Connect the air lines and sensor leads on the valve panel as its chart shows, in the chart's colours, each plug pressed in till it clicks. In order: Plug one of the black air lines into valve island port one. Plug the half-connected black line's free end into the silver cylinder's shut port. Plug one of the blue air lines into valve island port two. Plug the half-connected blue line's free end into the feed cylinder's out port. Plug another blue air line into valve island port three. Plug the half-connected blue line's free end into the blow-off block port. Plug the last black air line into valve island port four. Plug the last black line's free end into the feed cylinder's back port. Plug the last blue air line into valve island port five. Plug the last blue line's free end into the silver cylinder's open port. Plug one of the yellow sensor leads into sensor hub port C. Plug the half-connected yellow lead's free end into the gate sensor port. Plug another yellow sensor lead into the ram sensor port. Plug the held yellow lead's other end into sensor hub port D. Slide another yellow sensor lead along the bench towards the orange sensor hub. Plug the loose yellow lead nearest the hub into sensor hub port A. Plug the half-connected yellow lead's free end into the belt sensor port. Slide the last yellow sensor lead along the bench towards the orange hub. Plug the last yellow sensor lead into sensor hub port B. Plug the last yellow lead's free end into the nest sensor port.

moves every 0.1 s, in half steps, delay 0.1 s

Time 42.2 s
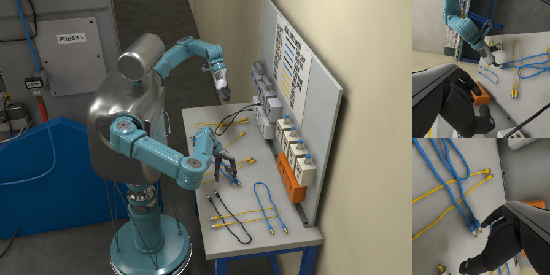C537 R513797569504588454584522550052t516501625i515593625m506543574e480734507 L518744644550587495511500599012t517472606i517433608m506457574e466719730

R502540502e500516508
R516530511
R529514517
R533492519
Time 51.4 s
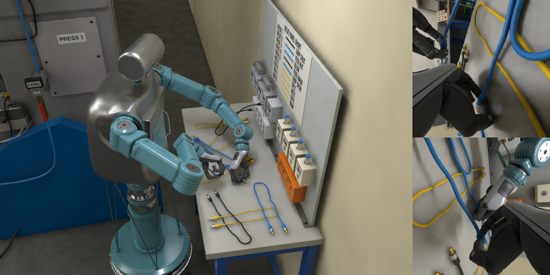C537 R503795564529581450586500550002t518534606i519558608m507545562e478739505 L533810575542580457572500570004t518467606i518441608m506457574e494758669

Lt501488494i502511493m500500497
Lt502484491i503515490
L500498502t502487493i503513492m500500497
L498478504t502486492i503515491m500500497
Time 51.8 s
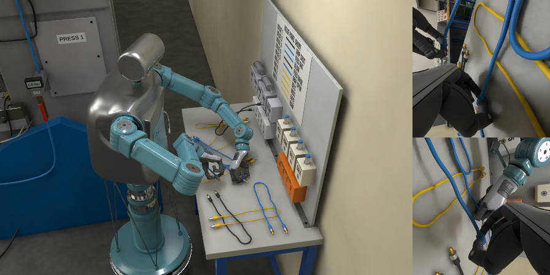C537 R504795564529581450586500550002t519534606i519557608m507545562e478739505 L533811575542580457572500570001t518465605i519441607m506457571e494758669

L496454506t501488494i502514492m500500497e511474520
L494440506t500492496i502510495m500500497e515466523
L494444506t500497499i499506497m500500497
L496466504m500500497
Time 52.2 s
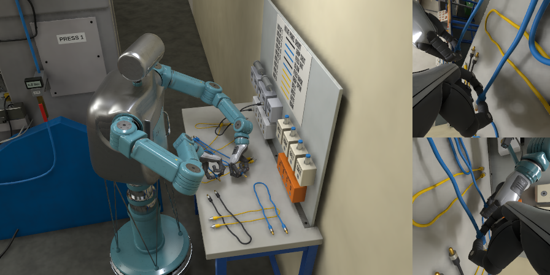C537 R504795564529581450586500550002t519534606i519557608m507545562e478738505 L532802576542580457572500570001t517465605i521442607m507457567e496754673

Lm500500497
L500498500
Lt500496498m500499498
hold
L500484498500496500500
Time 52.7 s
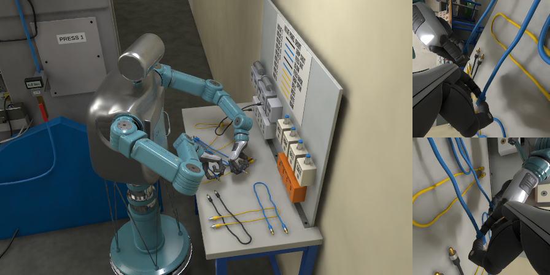C537 R504795564529581450586500550002t519534606i519557608m507545562e478739505 L532799577542580457572500570001t518466605i518442607m507456564e497752674

L500454498500490502500
L500422500502484504500
L500404502504478504500e519436517
L500394500504476504500e520428513
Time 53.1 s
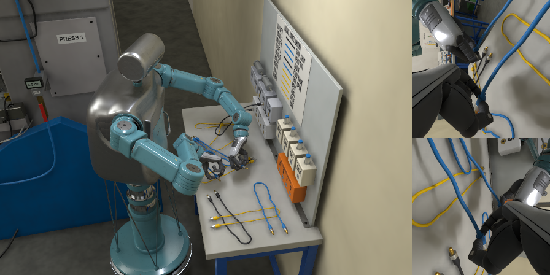C537 R504795564529581450586500550002t519534606i519557608m507545562e478739505 L532790577544581460567501574002t518466605i518442607m507456563e499747676

L500392498502476504500e516428507
R506484500 L498394502504476506500
R518458503 L498394510504474506500
R528430505 L495400526504474506500
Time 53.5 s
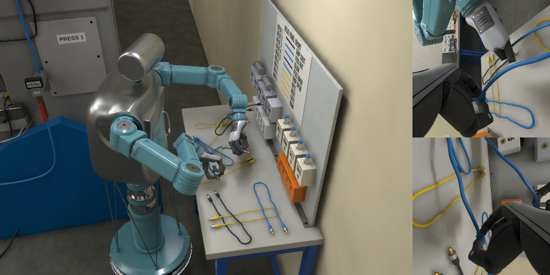C537 R504794564529581450586500550002t519534606i519557608m507545562e478738505 L532768577547583470553500585002t518466605i518442607m507456563e502732678

R536412507e510442496 L490414550502474506500
R540404507500496500500e506434494 L485436574502474506500
R540400507502492500500e498434488 L483460591502476506500t500495498i501507496m500499500
R536408505502482502500t500507497i501491494 L480478599502478506500t501493497i502509495
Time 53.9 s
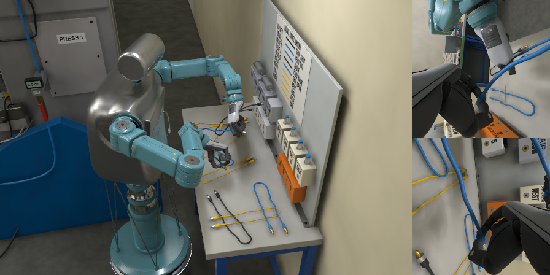C537 R511777565530581450586500551002t519534606i519557608m507545562e479727504 L530750587549585481536501593002t518466605i518442607m507456563e501721686

R530424505502472504500t500509496i501489493 L478488601502480506500t501491496i502510494
R524444503504466504500t501511495i502488492 L478492601502480506500t501489494i502512492e451488590
R518460503504464504500t501513494i503487492 L478494603502482506500t501488493i503513491
R514468503504464504500t501515493i503485490 L480494597502482504500t501486492i503514490
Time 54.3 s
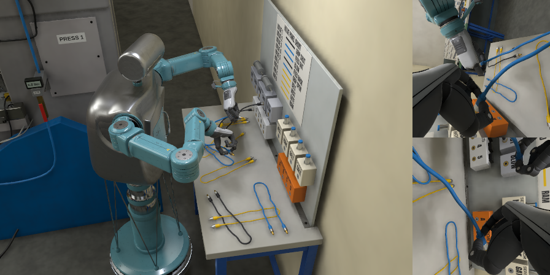C537 R518761567536583457575501566002t519534606i519557607m507545562e475717498 L526747608548587488522501598002t518465605i518442607m507455563e493719704

R512472502504464504500t501516492i502484489 L483494587502484504500t501487493
R512472500504464504500 L488496562502490504500t502484493i504517490
R512472498504464504500 L495498530i503517490
R512472502504464504500 Lt502486494i503516491m500500499
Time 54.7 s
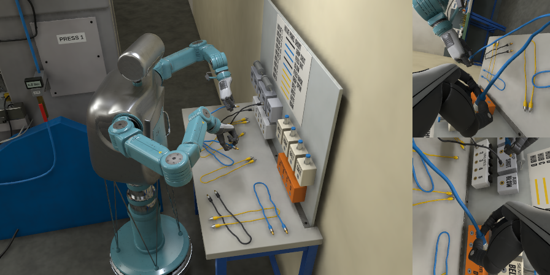C537 R520755568543585470556502583002t519534606i519557607m507545562e469715492 L522745626547588494511501599001t518465605i519442607m507455563e482718718

R508474510504464504500 Lt501490496i503512493
R499474526504464504500e496484498 Lt501494498i502508496m500500499
R488474546502464504500 Li502508495
R480478557502466504500t501514493i503485490
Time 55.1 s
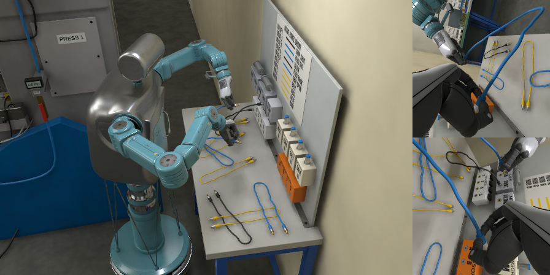C537 R522749571547587484532500595001t519534606i519557607m507545562e466713489 L522745627547588495511500599002t518465606i518443608m507455562e481718719

R478480559502470504500t501510496i502489493m500501500 L500500500500498500500t500493497
R480488545502478502500t500505498i502492495
R489494524500488502500i500492495
Rt500506497
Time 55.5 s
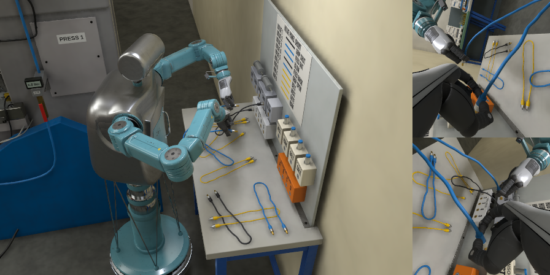C537 R518745582547588494512500599002t519534606i523557607m507545562e471711494 L522745627547588495510500600002t518466606i519443608m507455562e481718719

hold
hold
B501502503
B504510515
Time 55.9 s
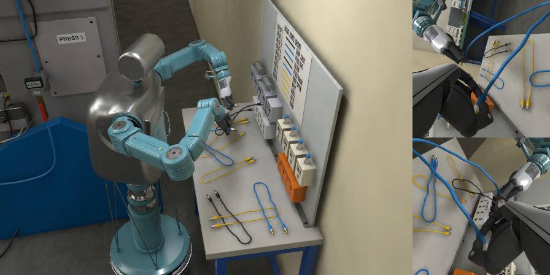C537 R517745583546588495510500599003t519534606i519557607m507546562e471711494 L522745627547588495510500600002t518466606i519443608m507455562e481718719

B508522532
R504500508500500500500 B512533548
B515539558
B515539559
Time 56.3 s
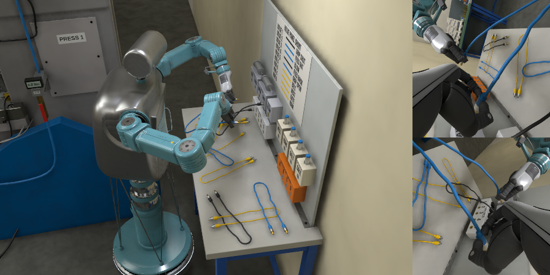C537 R523745600547588499501500600003t519534606i519557607m507546562e484711508 L524745645547588499501500600002t518466606i519443608m507455562e475718733

B513534552
B509525538
B505514520
hold
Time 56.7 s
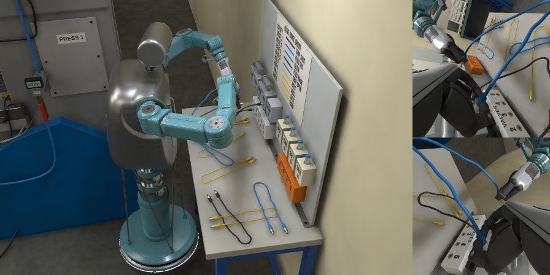C537 R529745634546588506486500599003t519534606i519557607m507546562e506711536 L523745678546588506486501599002t518466606i519443608m507455562e461718756

hold
hold
hold
hold
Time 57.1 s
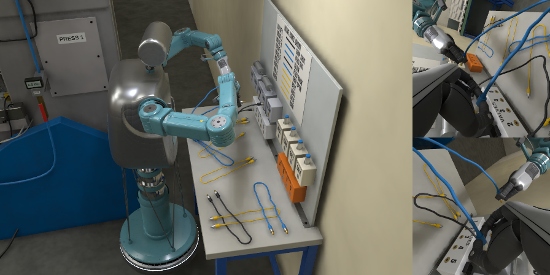C537 R529745635546588507485500599003t519534606i519557607m507546562e506711538 L523745679546588507485500599002t518466606i519443608m507455562e461718758

hold
L500500498
hold
R500500500
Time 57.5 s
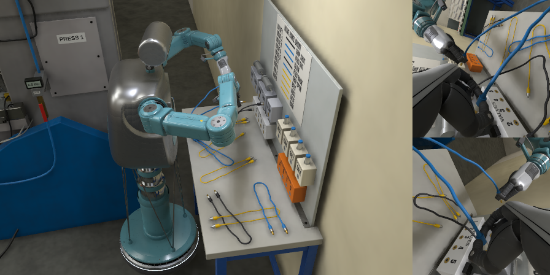C537 R529745635546588507485500599003t519534606i519557607m507546562e507711538 L523745679546588507485500599002t518466606i519443608m507455562e461718758

hold
R502500508 L500500506
R505504538 L499502534500500502500
R509508570500498498500 L500506566500500504500
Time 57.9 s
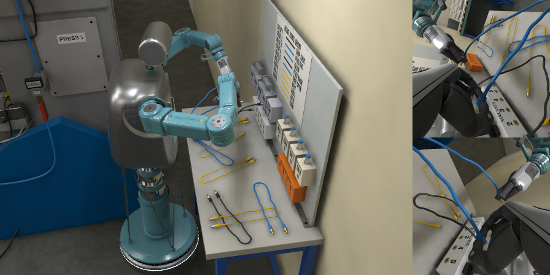C537 R530745636546588507485500599003t519534606i519557607m507546562e507711539 L523745680546588507485500599002t518466606i519443608m507455562e460718758

R512510597500496496500 L501510590500500506500
R514510609500496496500t500508496 L500510600
R516510613502496496500t501510495i502490494e524498607 L498510604500500506500
R516518611502496496500t501512494i502489493e516504605 L498510604500500506500
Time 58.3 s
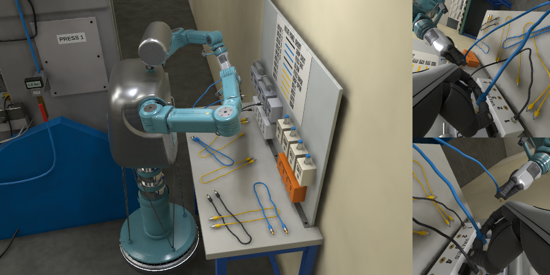C537 R532747654548588508483501599003t519534606i519557607m507546562e513711556 L523747696544590507485500599002t518466606i519443608m507455562e450720763

R514544597t501513494i502487492e511522592 L501510594500500506500
R511572574502498498500t501515492i501485490e505536568 L501508574500500504500
R507596540502498498500t502516491i502484489e503552536 L501504540
R503608514 L499500514
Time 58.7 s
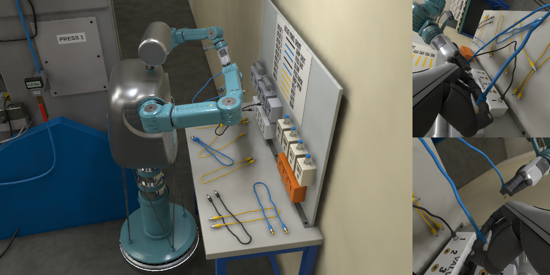C537 R535756674548587509481500598002t519534606i519557607m507546562e516715575 L522749715540591506485500599002t518466606i519443608m507455562e440722766

R504616502t501516492
R508614500
R514606501t500512495i502488492
R522594503t500509496i502490494
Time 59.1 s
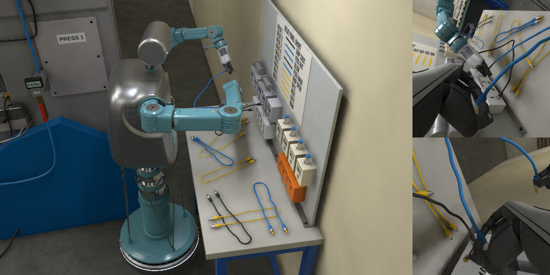C537 R536779676549587510481500598002t519535606i519557607m507546562e516728577 L522749717540591506485500599002t518466606i519443608m507455562e440721766

R538566505t501510496i501488493e495528518
R546540506t502512494i500487491
R534516505t502514493i503486491
Rt501513493i503487491 Lt502493497m500500501
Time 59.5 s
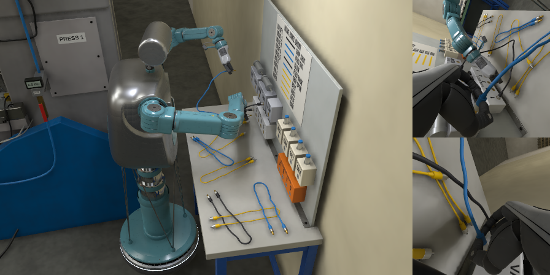C537 R543793677549587510480500598002t519534606i519557607m507546562e514735580 L522749717540591506485500599002t518466606i519443608m507455562e440721766

Rt500509496i502490494
Rt500506498i501493496
hold
hold
